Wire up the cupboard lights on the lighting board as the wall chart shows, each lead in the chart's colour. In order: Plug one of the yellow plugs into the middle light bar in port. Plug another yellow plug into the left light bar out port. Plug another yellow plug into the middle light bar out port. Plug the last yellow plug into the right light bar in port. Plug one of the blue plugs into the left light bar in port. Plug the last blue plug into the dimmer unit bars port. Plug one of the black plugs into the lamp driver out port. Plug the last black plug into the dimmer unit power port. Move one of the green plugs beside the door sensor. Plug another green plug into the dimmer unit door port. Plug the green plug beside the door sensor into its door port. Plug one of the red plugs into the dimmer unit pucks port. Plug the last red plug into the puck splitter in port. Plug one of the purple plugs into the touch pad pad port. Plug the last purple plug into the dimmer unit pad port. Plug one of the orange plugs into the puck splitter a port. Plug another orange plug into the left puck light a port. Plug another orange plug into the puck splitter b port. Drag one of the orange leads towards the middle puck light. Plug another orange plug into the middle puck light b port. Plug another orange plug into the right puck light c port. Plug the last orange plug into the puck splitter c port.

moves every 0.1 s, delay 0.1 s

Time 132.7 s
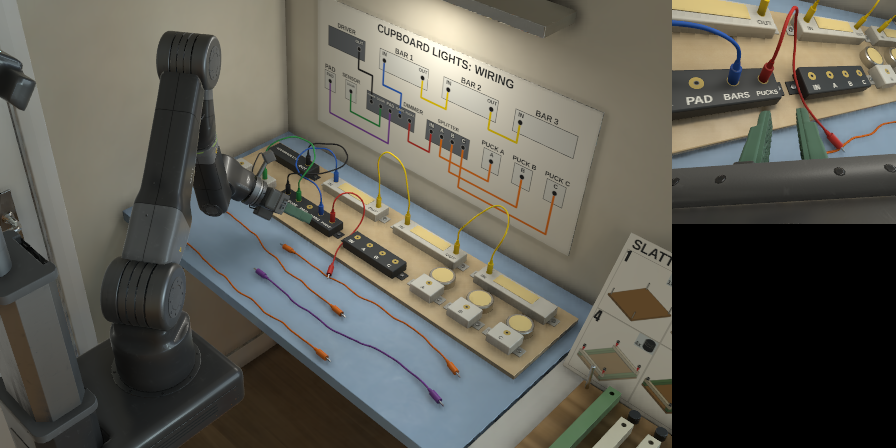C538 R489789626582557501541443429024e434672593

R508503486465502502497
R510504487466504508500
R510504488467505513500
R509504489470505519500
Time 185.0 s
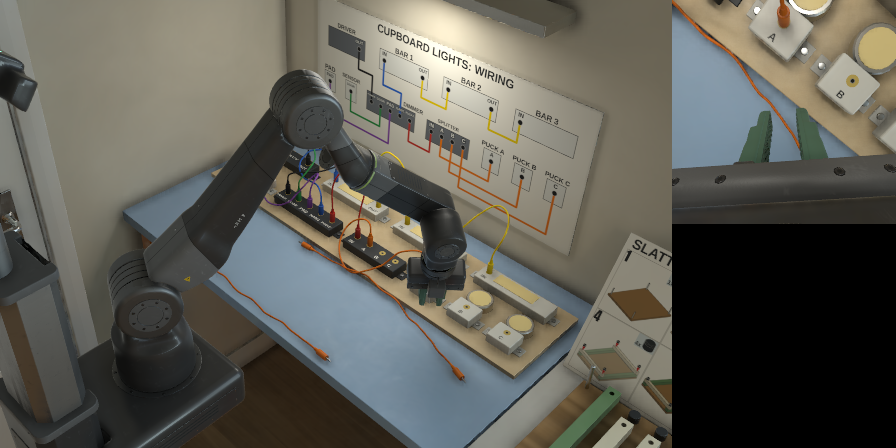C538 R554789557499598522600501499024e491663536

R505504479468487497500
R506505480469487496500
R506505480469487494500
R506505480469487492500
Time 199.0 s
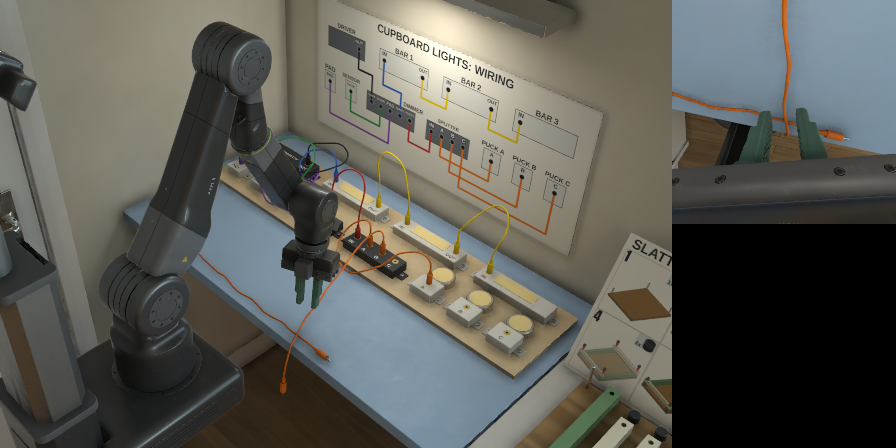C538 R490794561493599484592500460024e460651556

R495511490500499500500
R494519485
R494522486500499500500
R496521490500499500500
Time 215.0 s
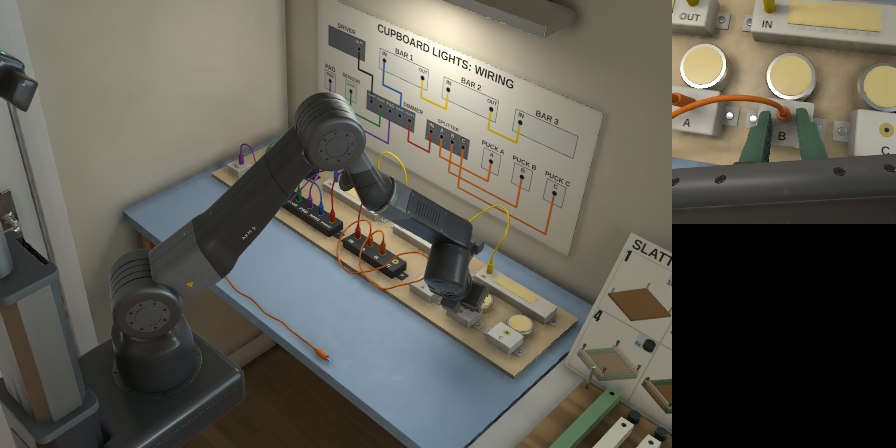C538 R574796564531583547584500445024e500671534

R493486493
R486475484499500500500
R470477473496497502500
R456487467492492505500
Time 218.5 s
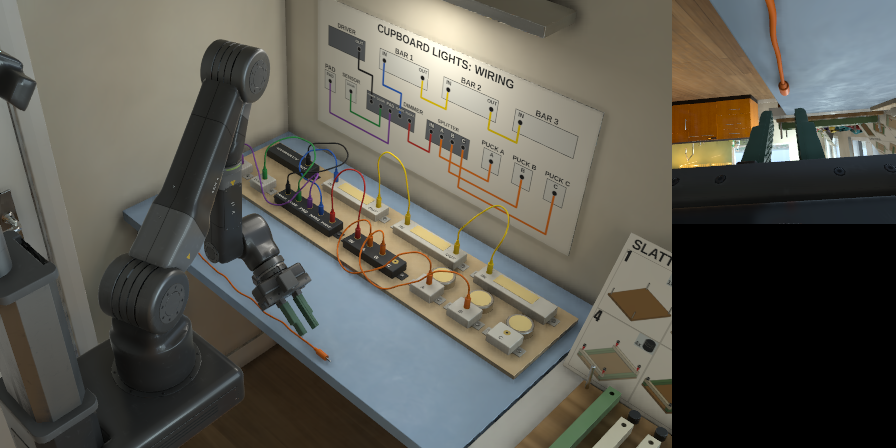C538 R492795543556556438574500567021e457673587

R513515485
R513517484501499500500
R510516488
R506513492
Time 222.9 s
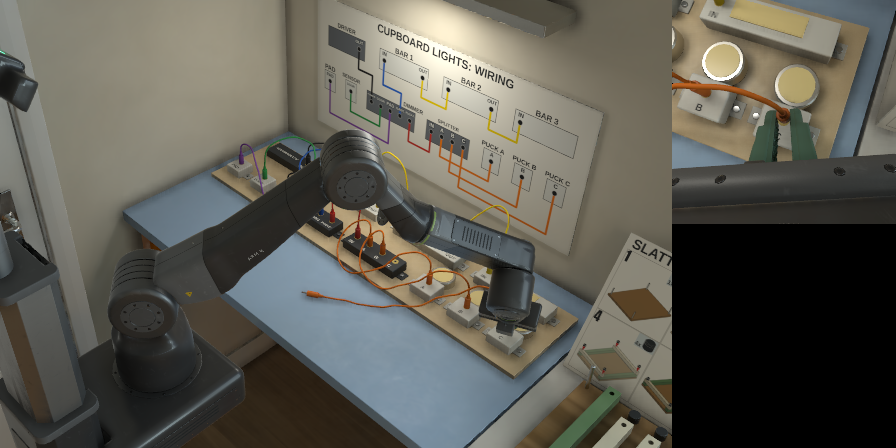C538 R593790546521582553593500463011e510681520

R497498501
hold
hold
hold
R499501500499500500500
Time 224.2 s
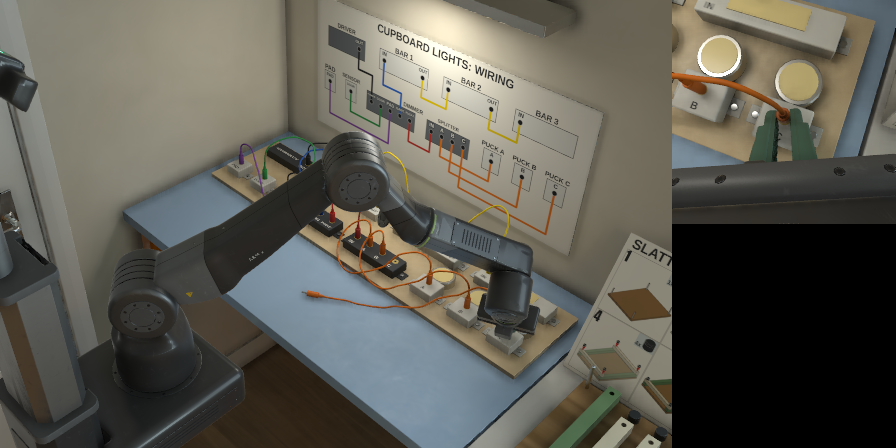C538 R593794546521583552593500463011e510682521

R499509500
R499509500
R499510500
R498510500
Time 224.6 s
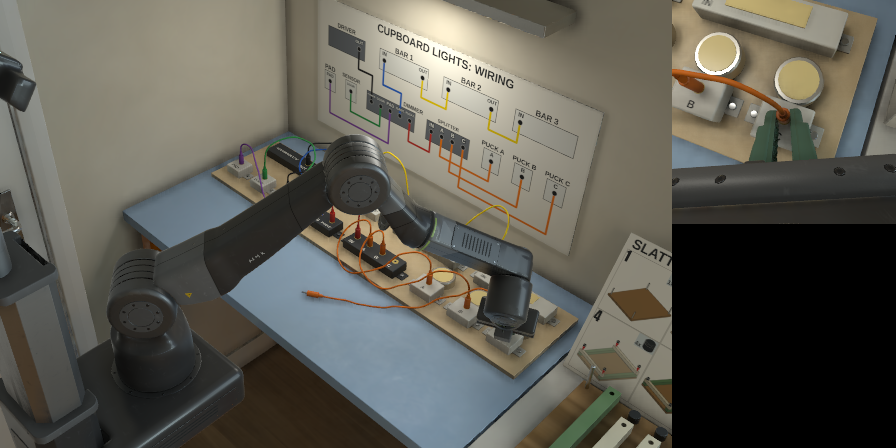C538 R593795546521582553593500463011e511683521

hold
hold
R498502500
R498499500499500501513
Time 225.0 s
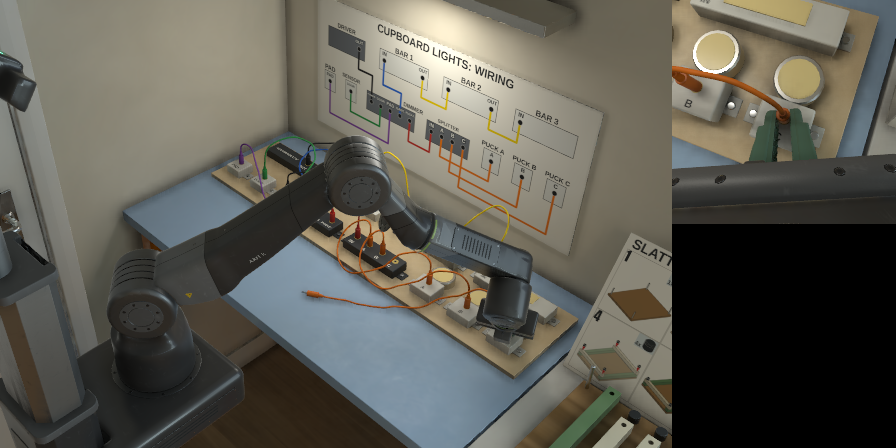C538 R593796546521582553593500463011e512684521

hold
hold
R499498500
R498496499
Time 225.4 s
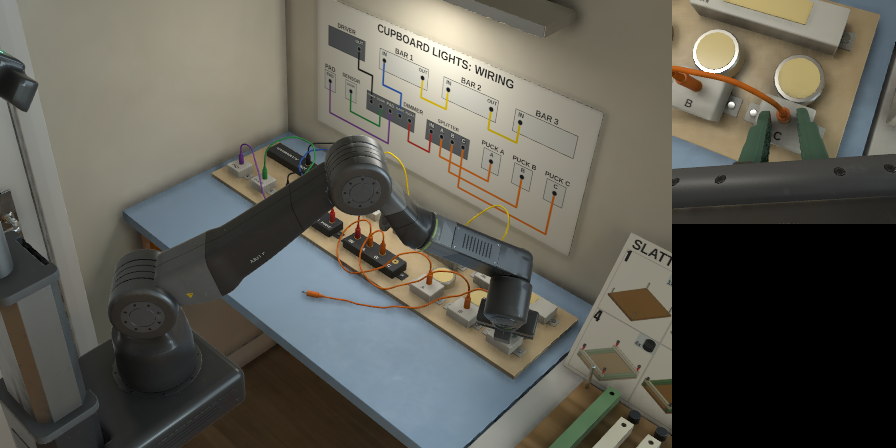C538 R593796546520583552593500463024e511684521

R494485492
R488475484499501500500
R472477476497503500500
R456486475494506502500
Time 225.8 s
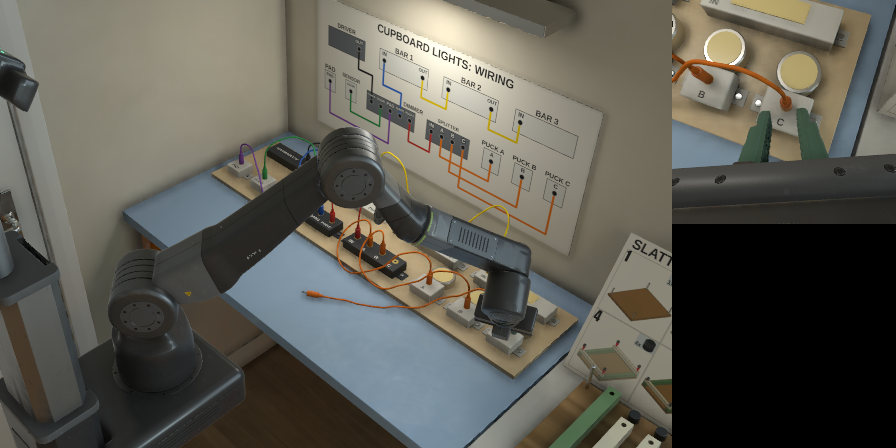C538 R589789541521583551593500462024e508679519

R447493490488513507500
R445497509483520511500
R448500522481522513500
R454501523481523514500
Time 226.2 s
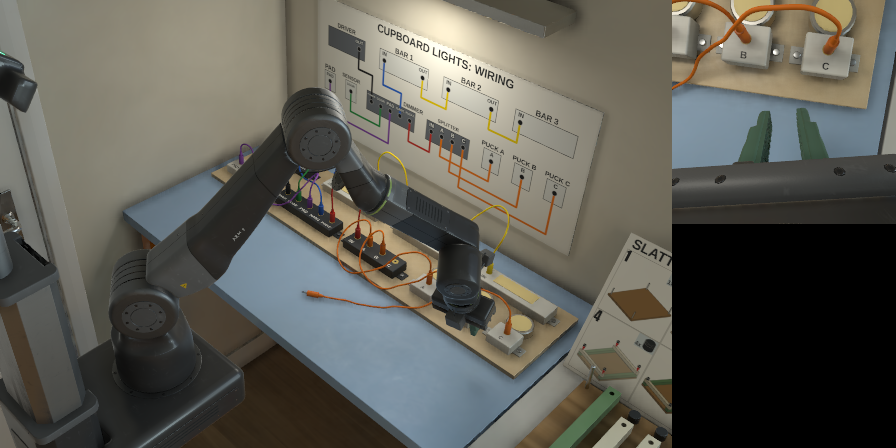C538 R567787539520593530582501443024e495664523

R459501522482523516500
R461500522483524518497
R462501522485524520500
R462502522487524521500
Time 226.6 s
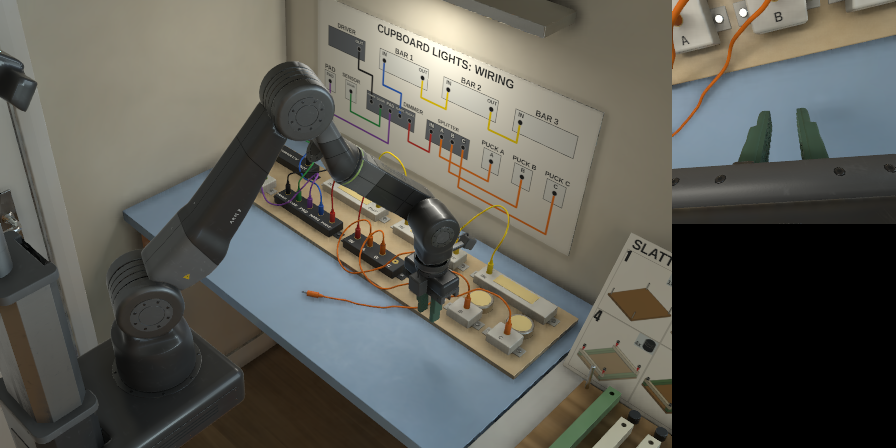C538 R550787549500600501557500418024e487660538

R462502522489524522500
R462501522491524523500
R462501522494525524500
R462502522497525525500
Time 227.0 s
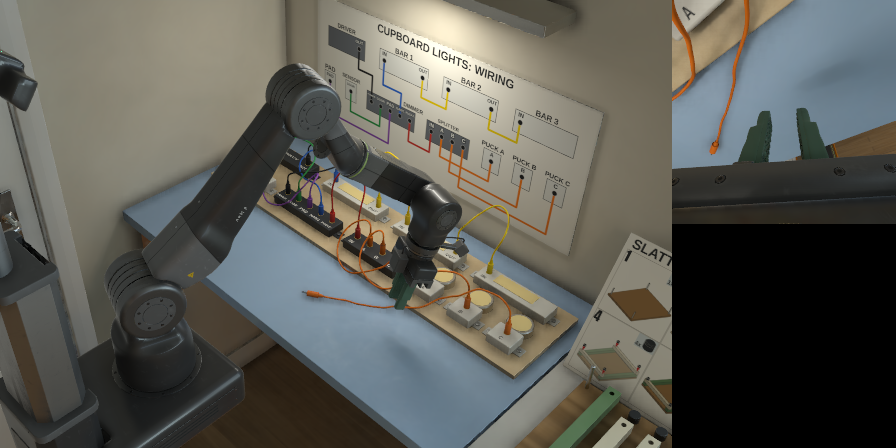C538 R534788558467594491524499403021e489666547

R460504524499524526500
R459505526501524525500
R457507527503524524500
R455509527505523523500
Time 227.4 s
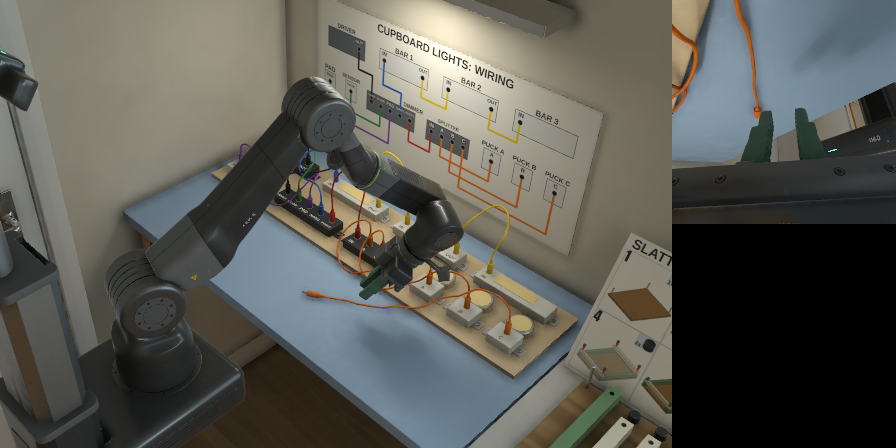C538 R517790568435576507488499401021e495674551

R460511524506519519500
R468510520505514513500
R481507512503508507500
R492502505
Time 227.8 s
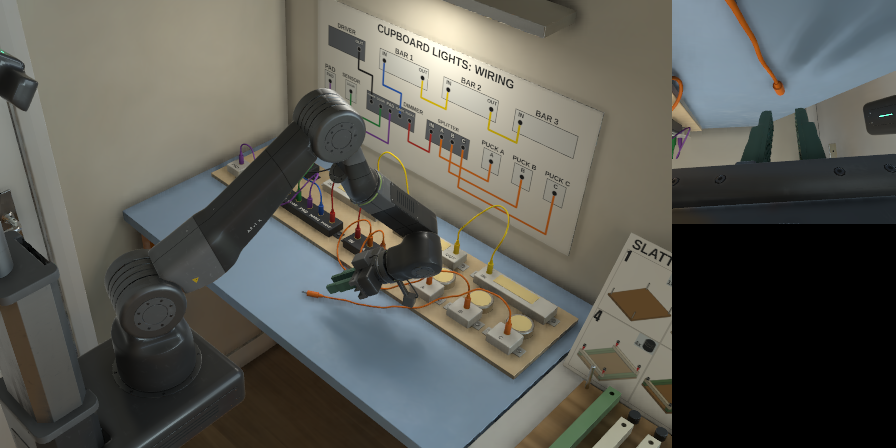C538 R501795577423557528465499406021e500679552

hold
R500499500501501500500
hold
R498501500
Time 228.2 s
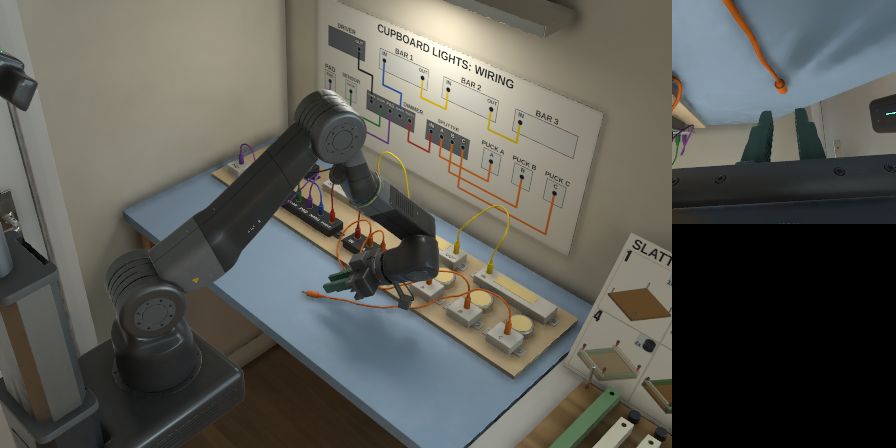C538 R501795578423556530463499407021e500680552

R490505504500496500500
R482511509501492500500
R481516509501493500500
R484518506500496499500
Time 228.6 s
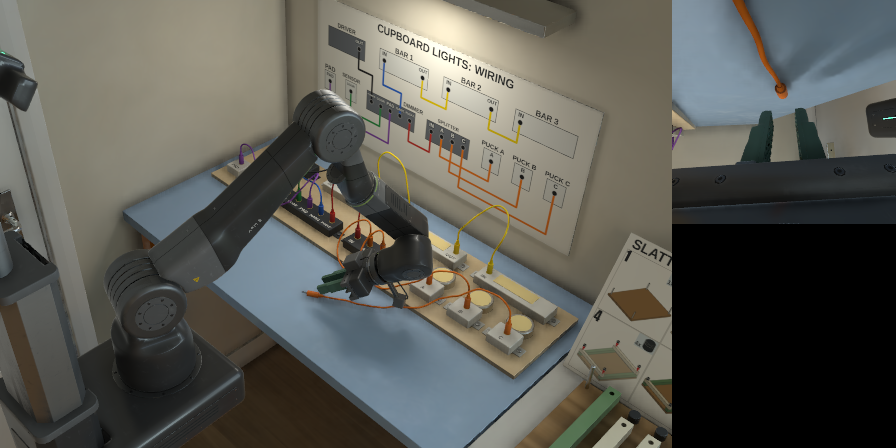C538 R496798580421555525470500405021e500682555

R488517503
R491513502
R495507501
hold
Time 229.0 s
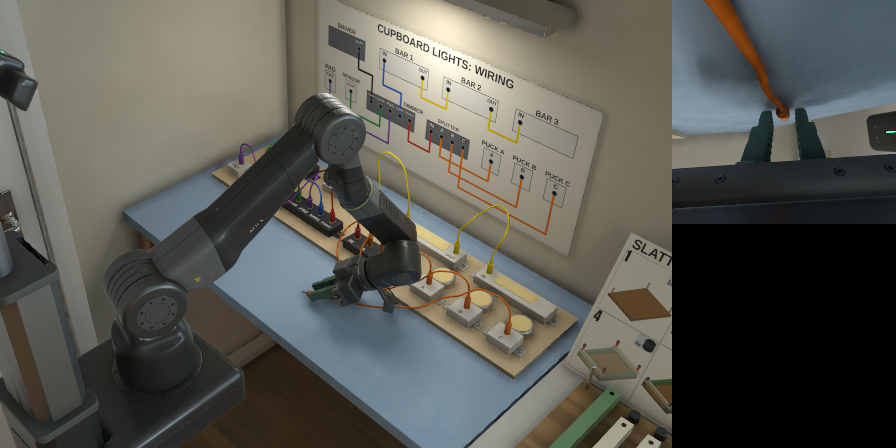C538 R492805582420556523472500404021e500686560

hold
R500499500500500500479
hold
hold
hold
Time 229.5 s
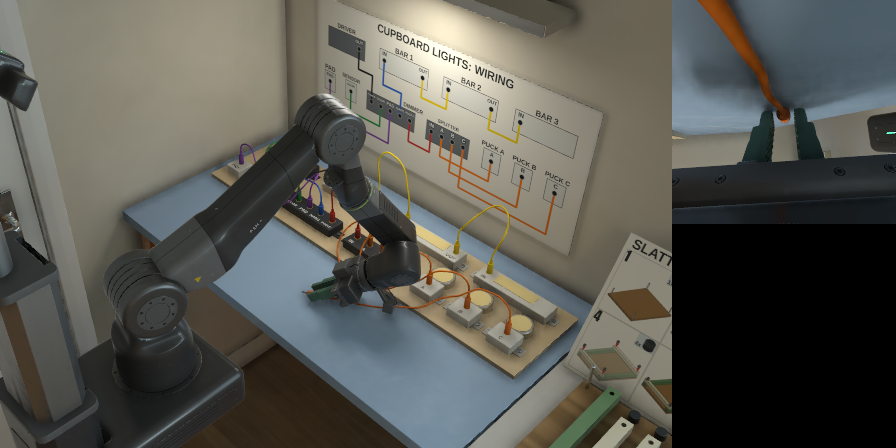C538 R492805582420556523472500404012e500687560

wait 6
R504489499500498499500
R509478499499496496500
R515472500498490490500
R518472501498483484500
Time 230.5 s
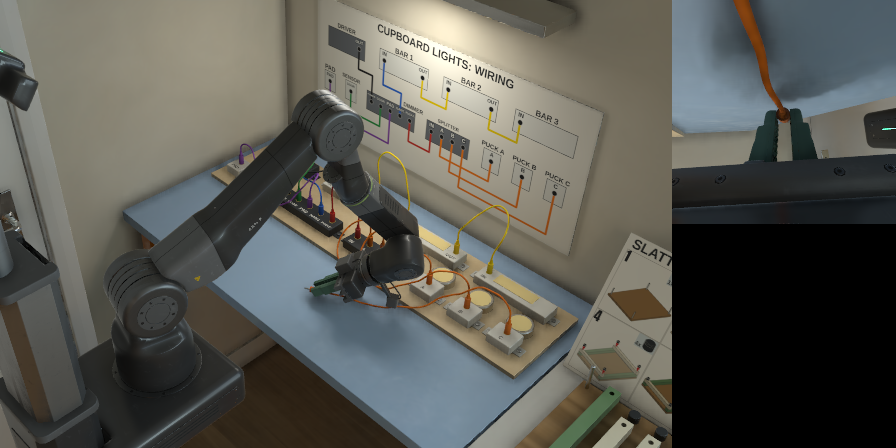C538 R494801582421558521475500403012e498683559

R522476502498478480500
R525481501499476478500
R525485501501475476500
R524488500503475476500
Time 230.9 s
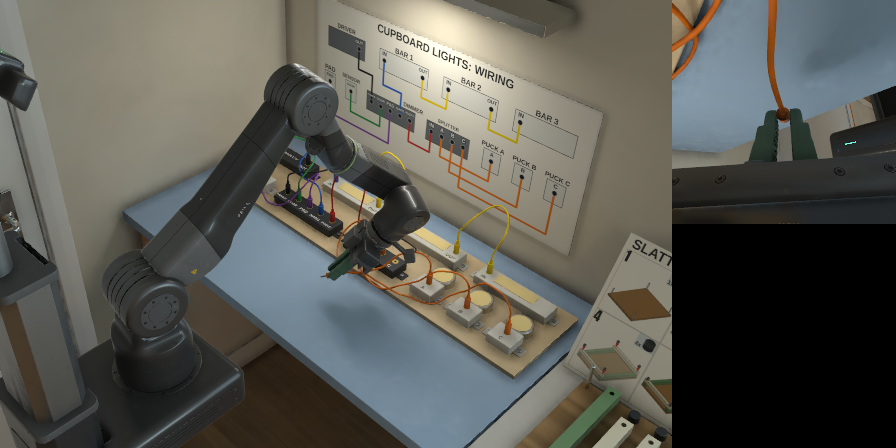C538 R504790582438578498504501400012e486671561

R522490499506475476500
R521492499508475477500
R520493498510474478500
R520494497512474479500
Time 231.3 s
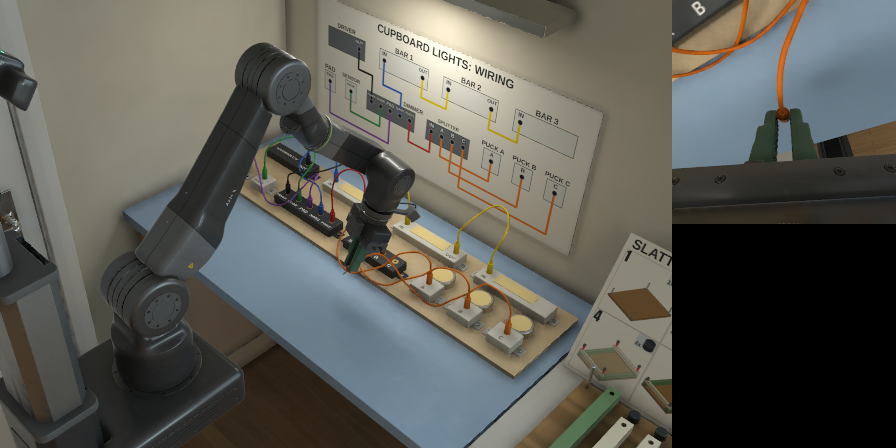C538 R514786582471595488541501409012e475662561

R520494496514475480500
R520494495516475482500
R521495494518475483500
R522496495519476485500
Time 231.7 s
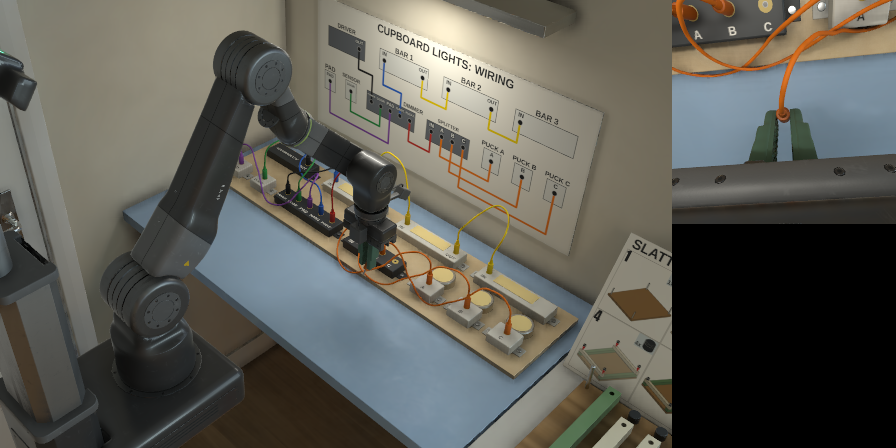C538 R523784581502600504573501431012e468654553

R522497498519477488500
R521499503519477490500
R518502514519477492500
R515503529520477494500
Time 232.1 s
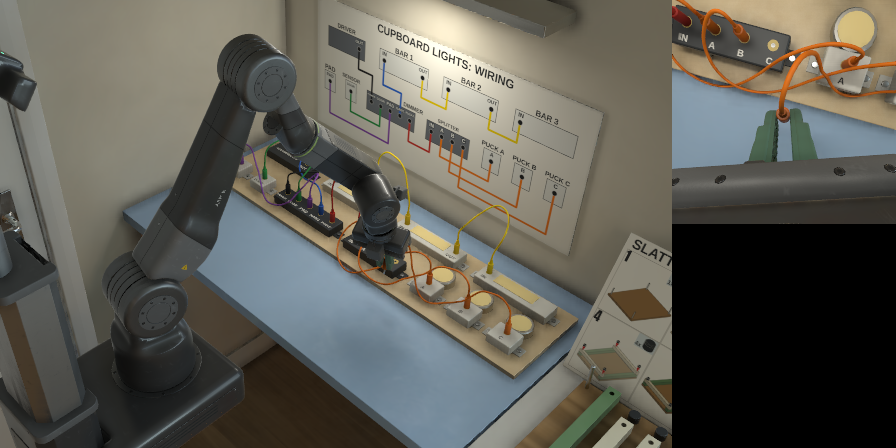C538 R533783581514591538594501465012e475654544

R511505539516483496500
R507507541
R503511533502498499500
R501515521
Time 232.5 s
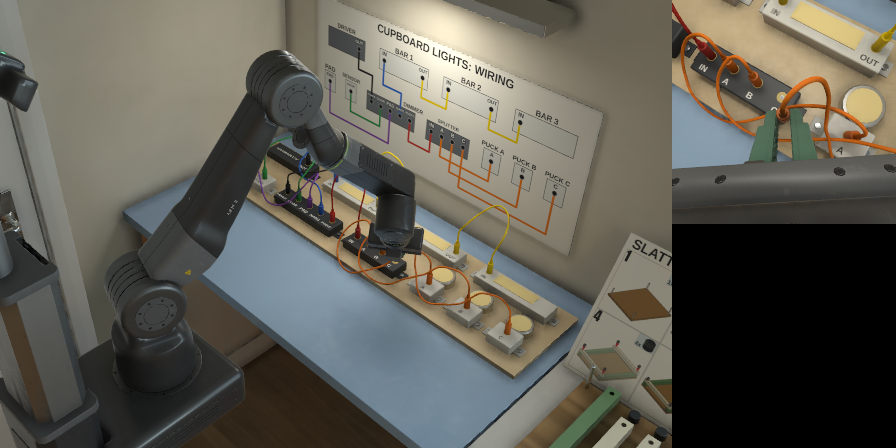C538 R538786597509583556599501483012e482661548

R500512509
hold
hold
hold
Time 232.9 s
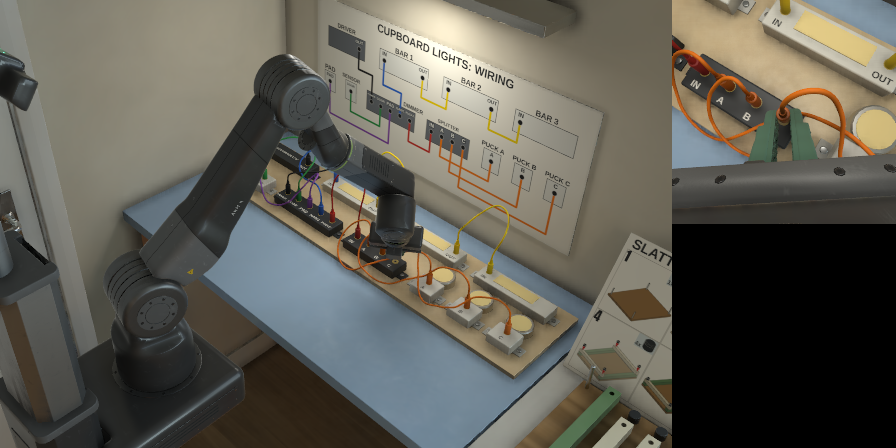C538 R539790601509582556599500483012e484663550

hold
R498501500499500500500
R498503501498500500500
R498504501
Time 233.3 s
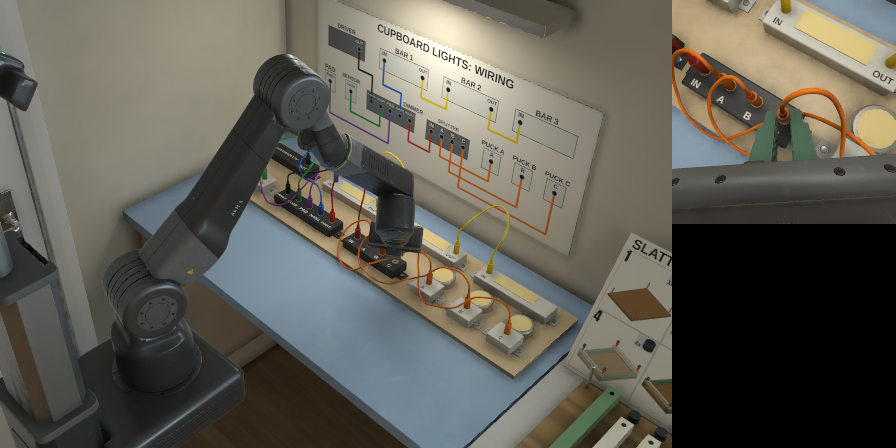C538 R539791601509583555599500483012e484663551

R499504500
R499504499
R499504499
R499505500
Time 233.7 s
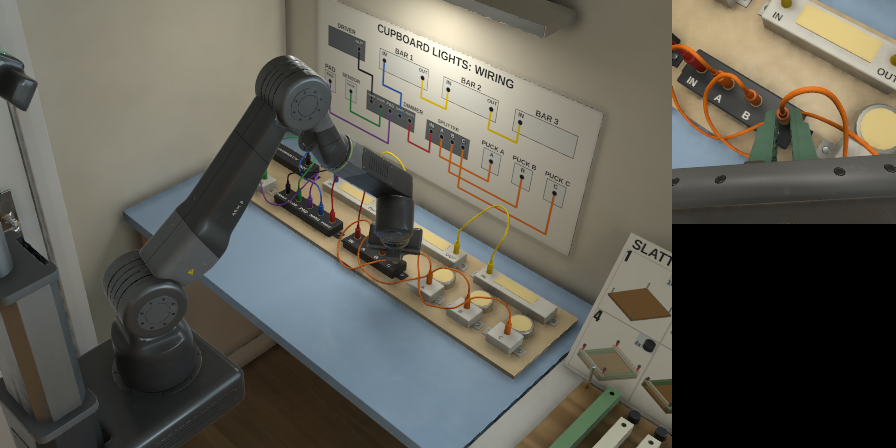C538 R538793601509583554599500484012e485664552

R499506500
R499507499
R499508500
R499508500
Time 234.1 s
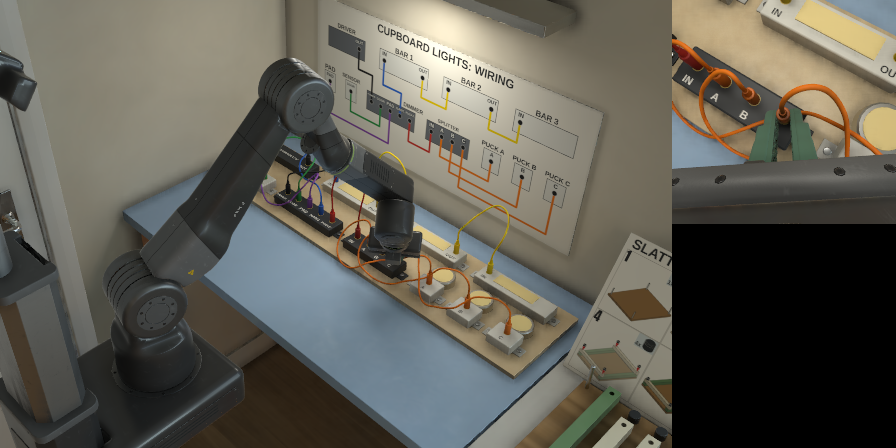C538 R539794601509583555599500484012e486666552

R499510500
hold
hold
R499503500499500500500
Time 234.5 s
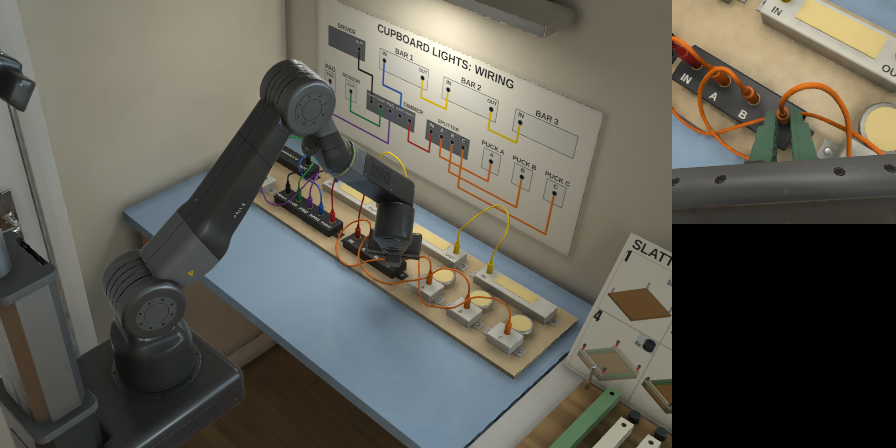C538 R539795601509583556599500484012e487666552

R499499500500500500510
R499499500500500501507
hold
hold
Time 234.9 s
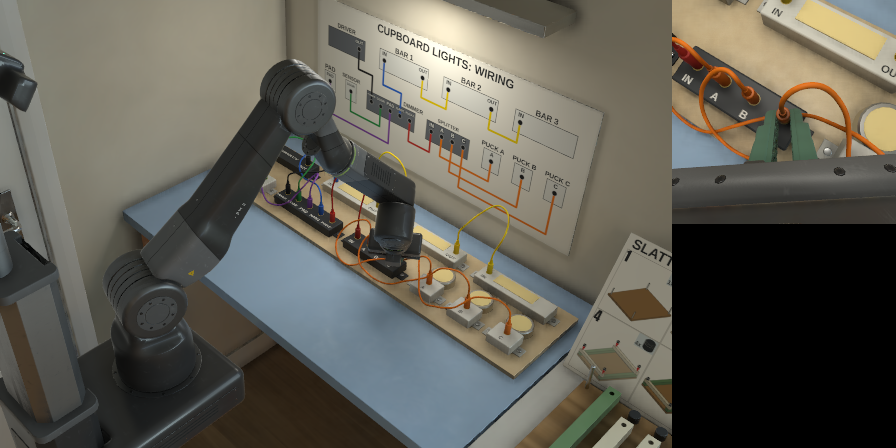C538 R539795601509582556599500484012e487666552

hold
hold
hold
R499498499
R499497499499500500500
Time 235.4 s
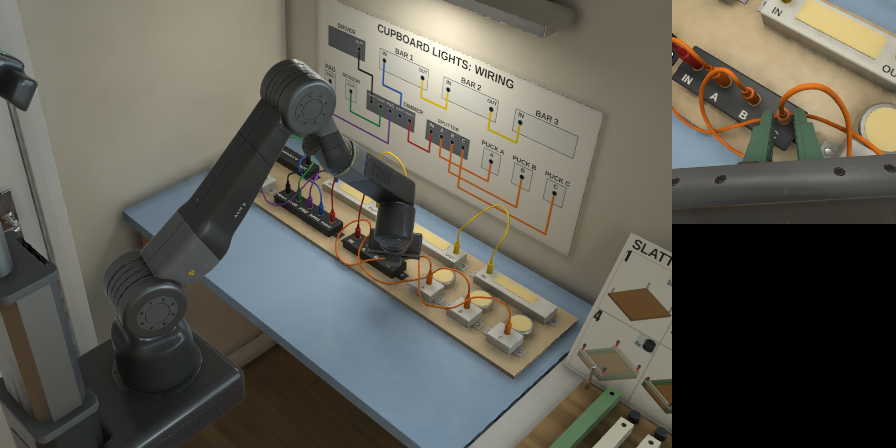C538 R538795601509583556599501484019e487666552

R498500497
R498503496
R499505496
R499505499
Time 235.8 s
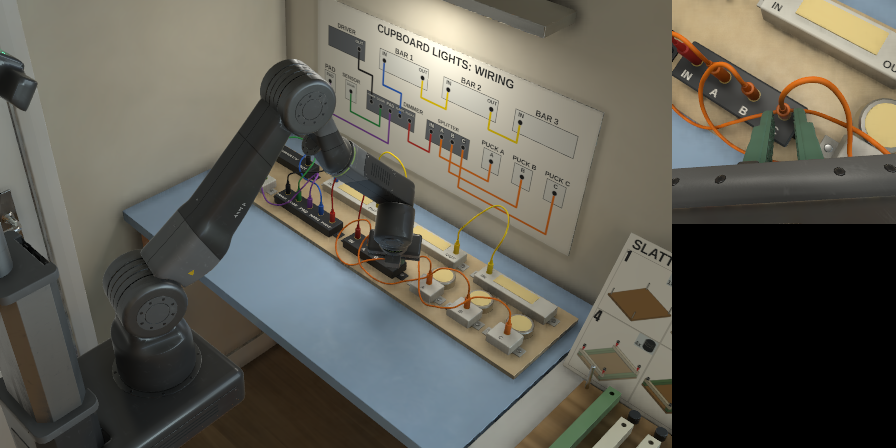C538 R538796600509583555599501484019e487666552

R499503503
R500500507
R501499511
R501500513
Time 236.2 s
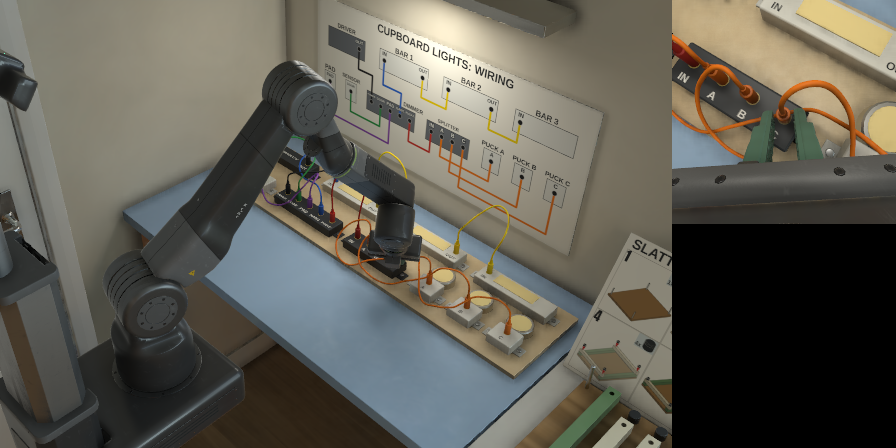C538 R538797602509583555599501484019e487667553

R502500514
R501499513
R501500510
R500499506
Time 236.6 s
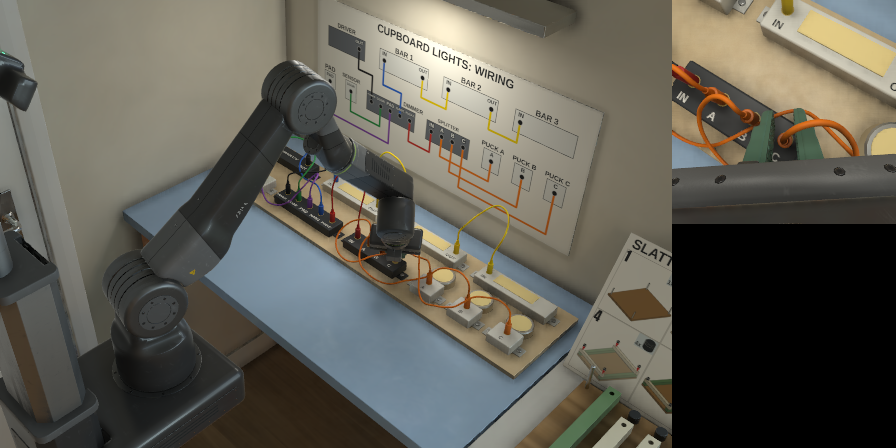C538 R539797607509583555599501484018e487669556

R499496500
R498493495
R497494488
R496496483
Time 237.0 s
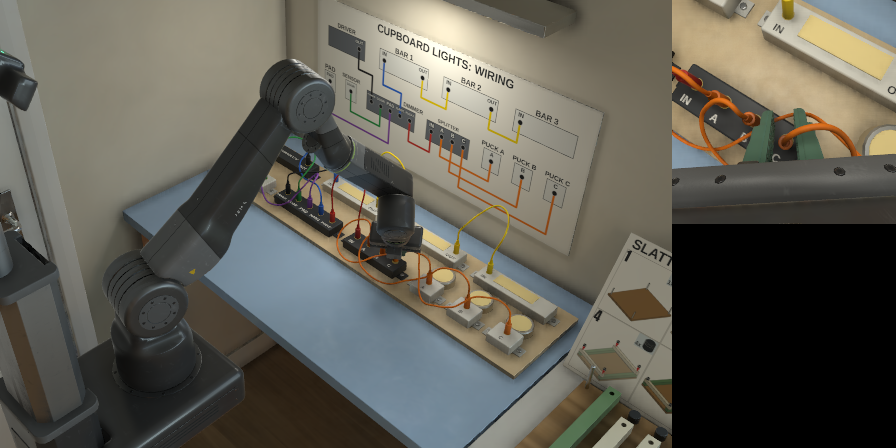C538 R539795607509583555599500484019e486668556

R496499484
R498500489
R499500495
hold
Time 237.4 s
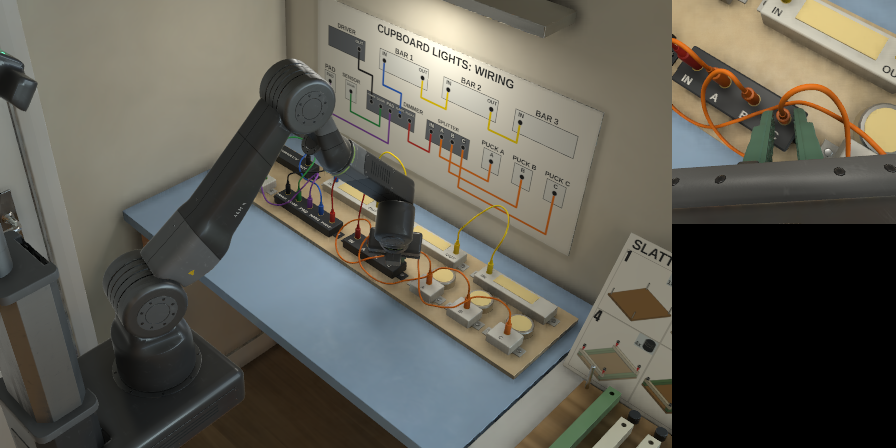C538 R539795601509583555599500484019e486666552

hold
R498499500500500500481
hold
hold
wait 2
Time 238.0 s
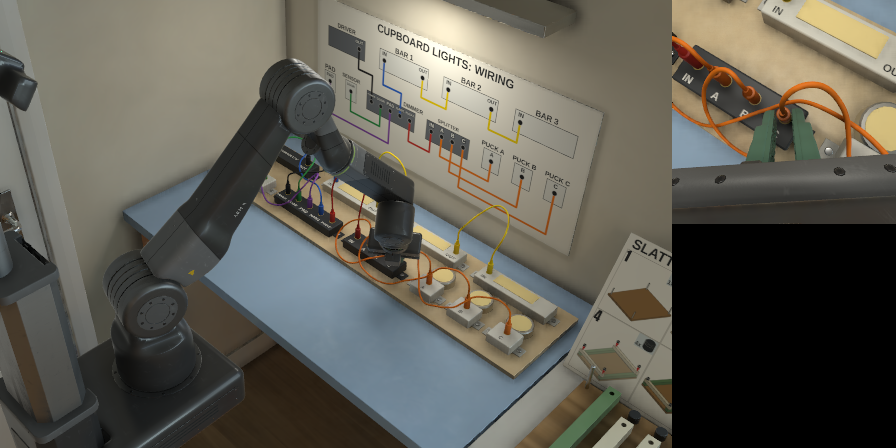C538 R538795601509583555599501484012e486666552

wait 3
R499503500
R499505500
R499506500
R499507500
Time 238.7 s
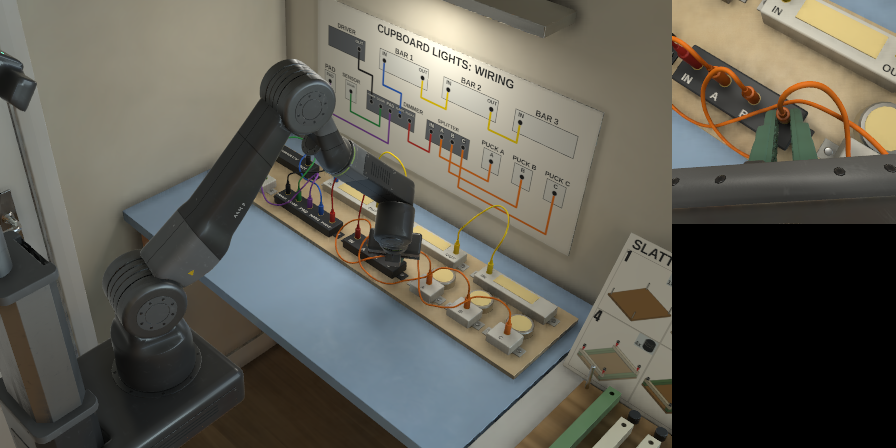C538 R538795601509583556599500483012e487666552

R499506500
R499506500
hold
hold
R499503500
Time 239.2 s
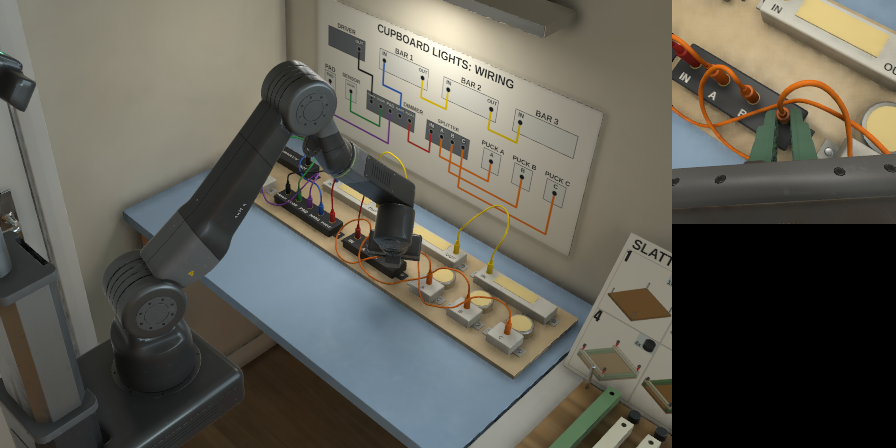C538 R538796601509583556599500484012e487667552

R499500500499500500512
R499499500
hold
hold
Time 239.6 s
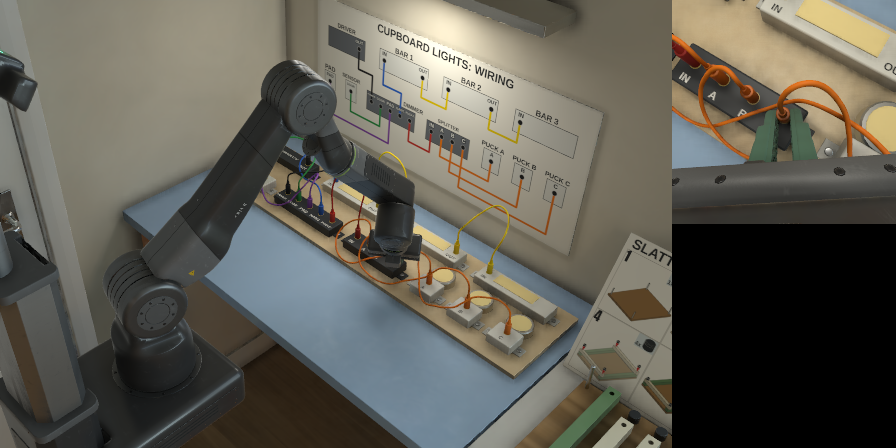C538 R538796601509583555599500484012e487667552

hold
hold
R498497498
R497487491
R496477482
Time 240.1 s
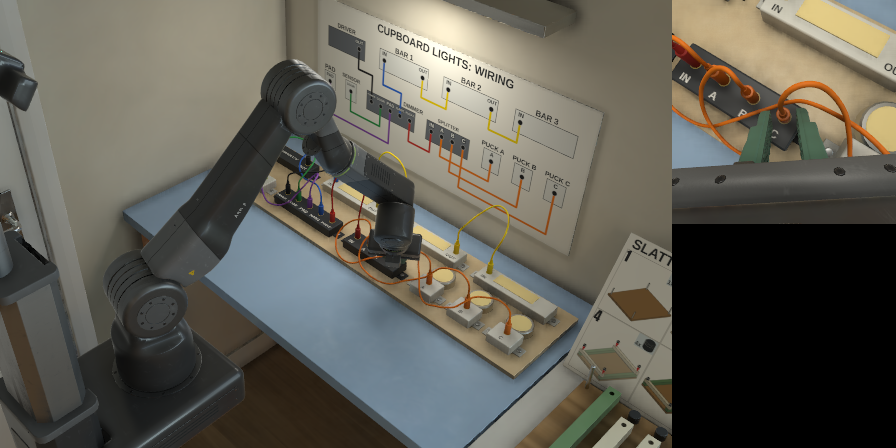C538 R538795600509583555599500484024e486665551

R493477466
R489483454500501500500
R479479458499505501500
R468471472497508501500
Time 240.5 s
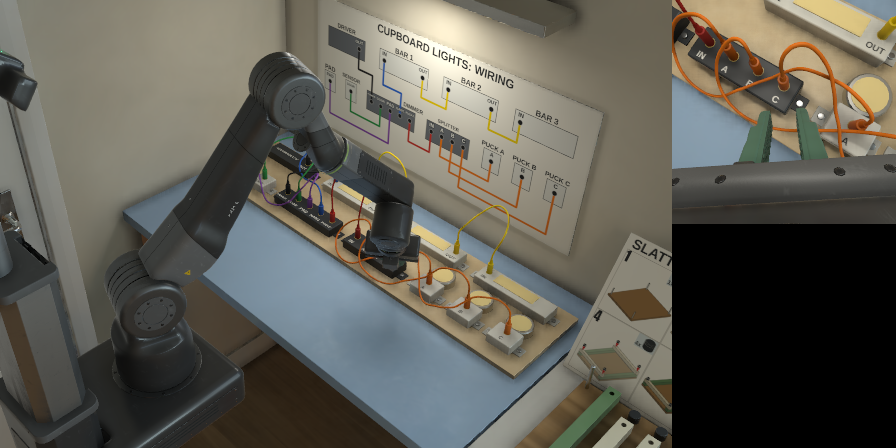C538 R536787587510583555599500483024e482658543

R461463490496511501500
R459459503495512501540
R459458509495514502540
R459458509495515502540
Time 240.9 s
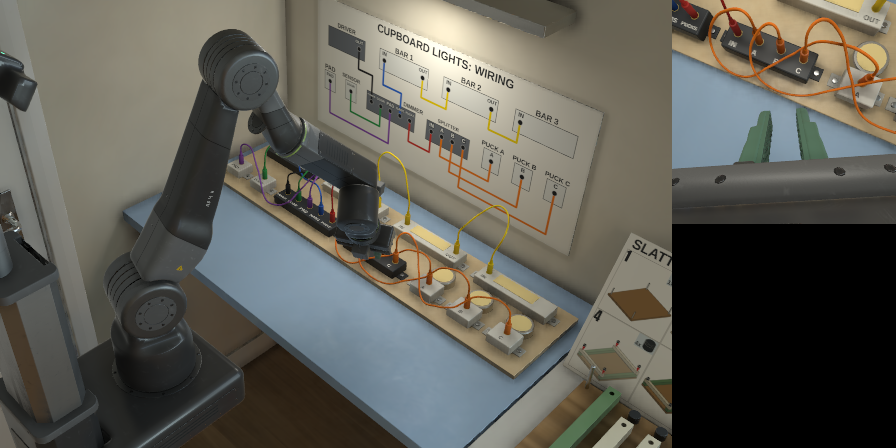C538 R521772581516586549595500468024e461644536

R459457509495515502540
R459457509496515503540
R459457509496515503540
R460458508496515503540
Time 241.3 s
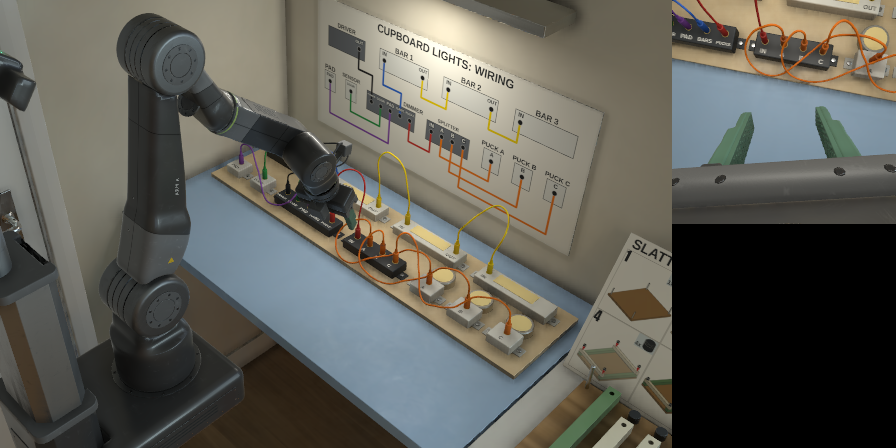C538 R503754585523590538586500448064e435635527

R461459508497514503530
R464461508498512503500
R470467507498508502500
R477476505499505502500
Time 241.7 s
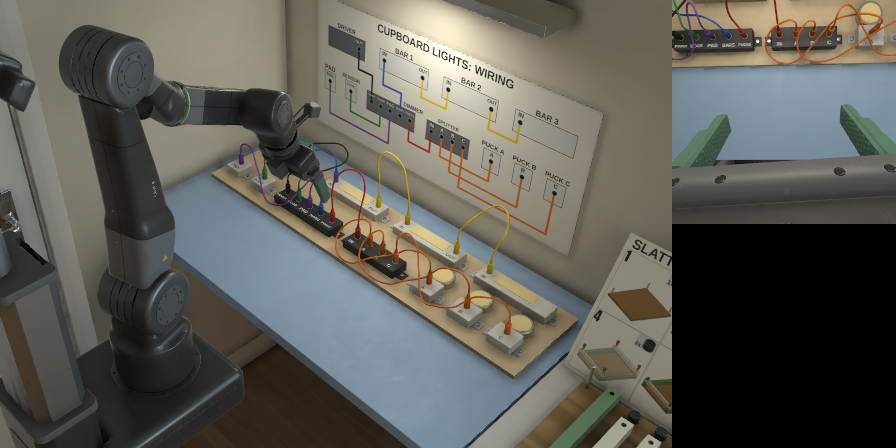C538 R486736588527592529573500432110e420633512

R488487503
hold
hold
hold
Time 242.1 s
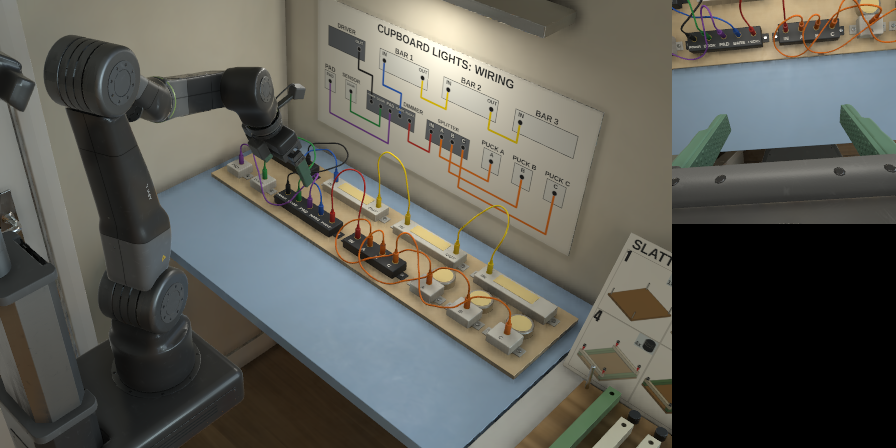C538 R480729590527593527570500429110e418634506

hold
R500500500
hold
R500501501
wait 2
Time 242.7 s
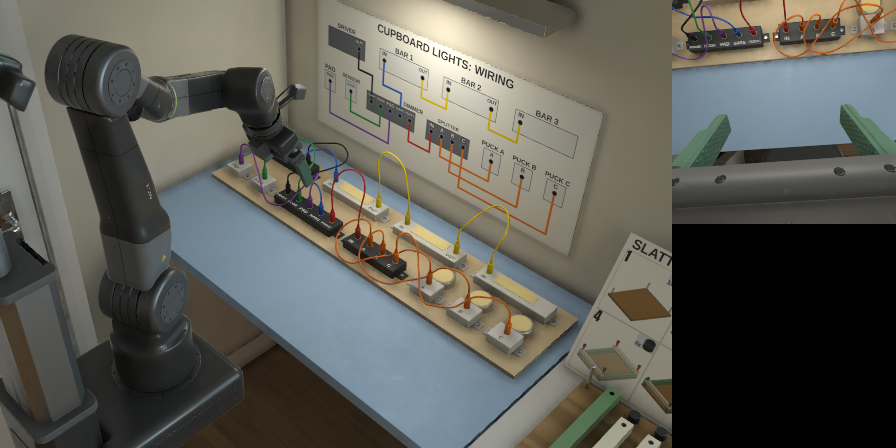C538 R480730590526593527570501429110e418634507

hold
hold
hold
hold
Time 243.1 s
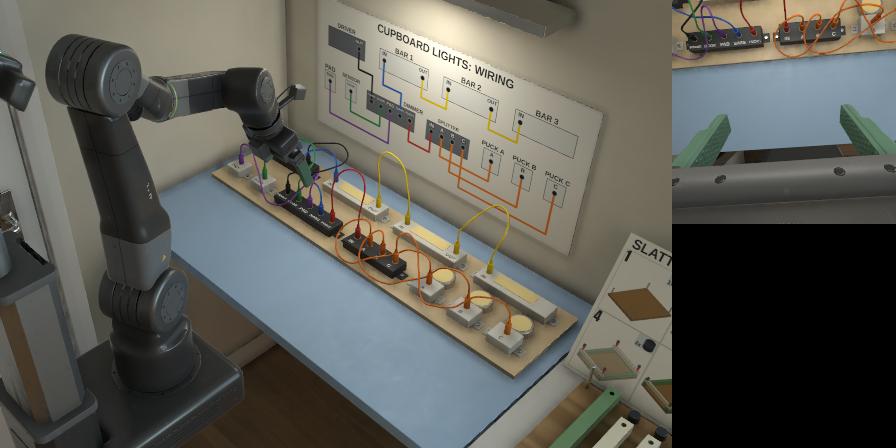C538 R480730590526593527570501429110e418634507

hold
hold
hold
hold
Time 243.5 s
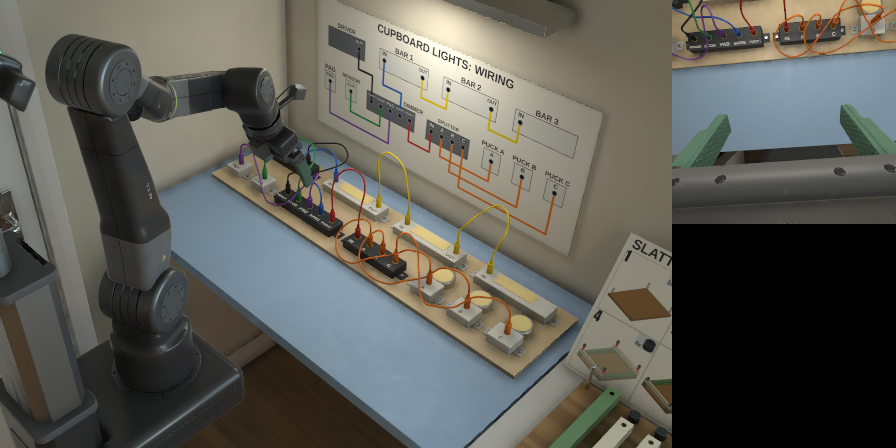C538 R480730590526593527570501429110e418634507

done
